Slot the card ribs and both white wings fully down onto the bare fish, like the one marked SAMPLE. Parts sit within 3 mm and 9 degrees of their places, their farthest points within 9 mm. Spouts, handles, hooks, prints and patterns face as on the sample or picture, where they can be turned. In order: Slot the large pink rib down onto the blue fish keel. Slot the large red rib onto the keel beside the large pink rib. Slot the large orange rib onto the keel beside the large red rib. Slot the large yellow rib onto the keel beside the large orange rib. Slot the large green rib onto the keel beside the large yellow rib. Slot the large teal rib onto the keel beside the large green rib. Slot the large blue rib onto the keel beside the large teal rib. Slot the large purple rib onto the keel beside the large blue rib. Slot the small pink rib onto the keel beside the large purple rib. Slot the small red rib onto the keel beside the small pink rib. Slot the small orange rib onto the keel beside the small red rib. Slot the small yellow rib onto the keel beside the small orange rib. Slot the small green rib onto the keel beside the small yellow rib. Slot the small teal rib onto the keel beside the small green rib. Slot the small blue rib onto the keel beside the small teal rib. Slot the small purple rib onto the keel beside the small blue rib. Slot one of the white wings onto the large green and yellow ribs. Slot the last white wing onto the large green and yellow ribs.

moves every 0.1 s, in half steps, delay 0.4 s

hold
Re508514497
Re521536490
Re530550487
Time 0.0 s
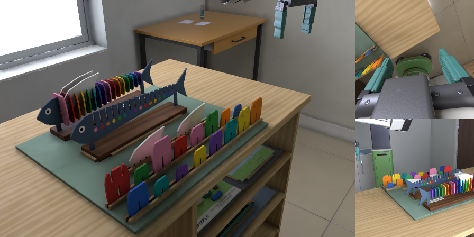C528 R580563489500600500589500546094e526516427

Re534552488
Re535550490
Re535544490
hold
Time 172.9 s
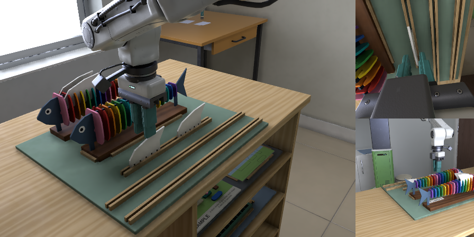C528 R479594408500600500576500435020e520502345

R500524500
R502530500
R500528500500500500480
R500522500
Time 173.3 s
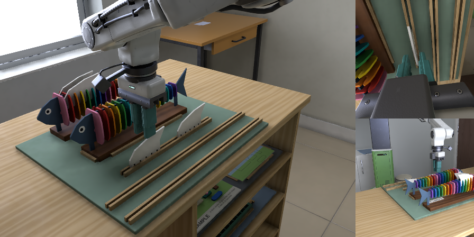C528 R479595408500600500576500435020e521503345

R500514500
R500506500
hold
hold
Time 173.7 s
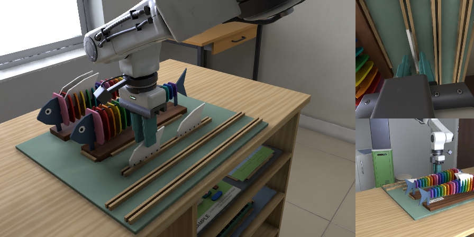C528 R479601408500600500576500435020e522506347

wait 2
R500486498
R500468500
R495444506
R489428511
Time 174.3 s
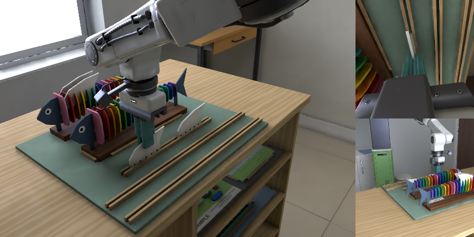C528 R479602409500600500576500435004e522508348

R478418522
R468414535
R457416544
R450422549e465456546
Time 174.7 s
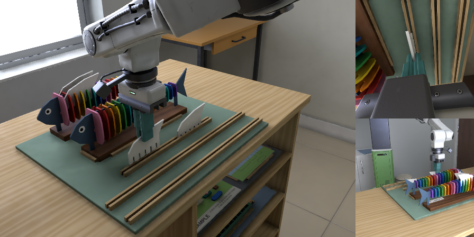C528 R478596409500600500576500435004e521504346

R448444555
R448468555
R455494547
R461510540
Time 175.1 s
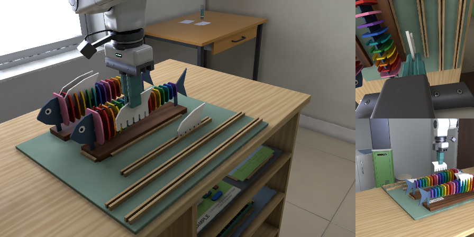C528 R471578415500600500576500435004e516496350

R471514529
R482510518
R491506507
R498502502
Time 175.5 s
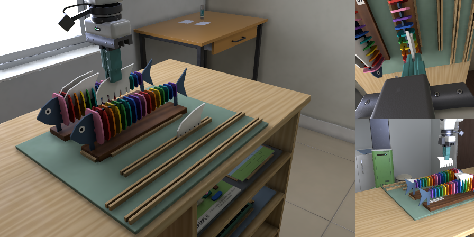C528 R461570427501600500576499435004e510492363

hold
hold
hold
R500506500
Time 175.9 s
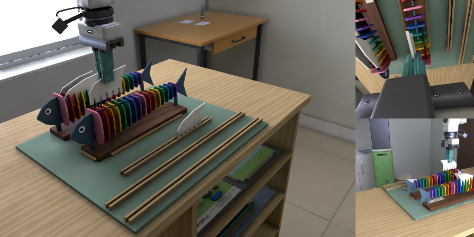C528 R456572431500600500576500435004e508493370

R500516500
R502522500
R500522498
R500522500
R500524500e501508506
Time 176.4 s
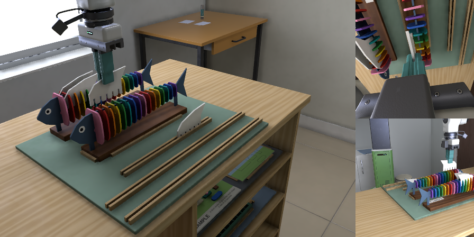C528 R456573431500600500576500435004e508494370

R502524500e501508506
R502522500e501510506
R502520502
R502520502
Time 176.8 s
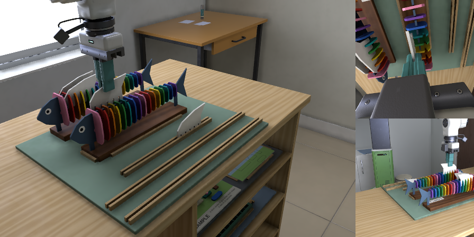C528 R456578431500600500576500435004e509496372

R500518500
R500514500
R502508500
hold
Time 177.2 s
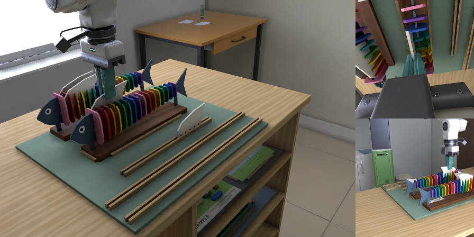C528 R456582431500600500576500435004e509498373

hold
hold
hold
R502504500
R500500500500500500510
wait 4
R502498500
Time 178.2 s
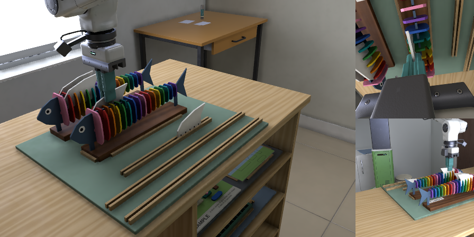C528 R456584431500600500576500435004e509499373

hold
hold
hold
R500484500
R500470500
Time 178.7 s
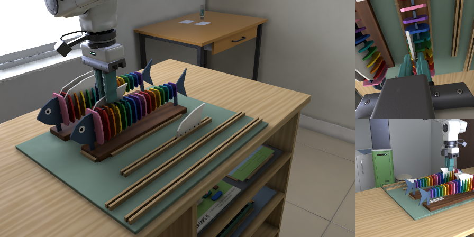C528 R456584431500600500576500435014e509499373

R504456500
R510454501500500500507
R528468503
R548488507e503490474
R569508512e507500471
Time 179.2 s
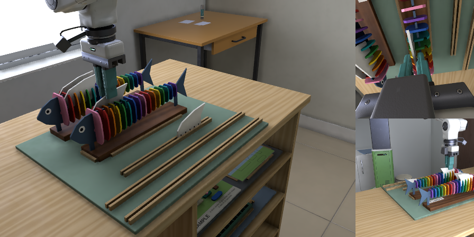C528 R456581431500600500576500435014e509497372

R583524513e511512471
R595540514e513522475
R599546515
R599550515
